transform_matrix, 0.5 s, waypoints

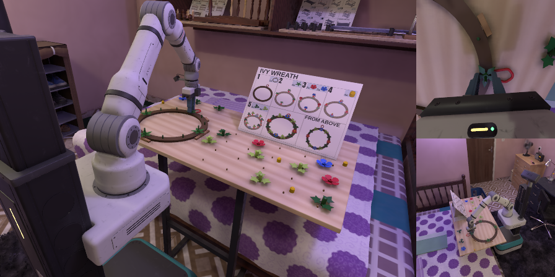R 641 165 48, 0 0 -100, 99 17 0, 27. Base. Camera -304 -523 506, 75 46 -47, 54 -84 4
matrix: -0.167 0.986 0.001 0.641 0.986 0.167 0.002 0.165 0.002 0.001 -1.000 0.048; gripper: 0.027
base: 0.000 0.000 0.000

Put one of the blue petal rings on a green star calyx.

matrix: -0.171 0.985 0.001 0.639 0.985 0.171 0.006 0.162 0.006 0.002 -1.000 0.070
base: 0.000 0.000 0.001
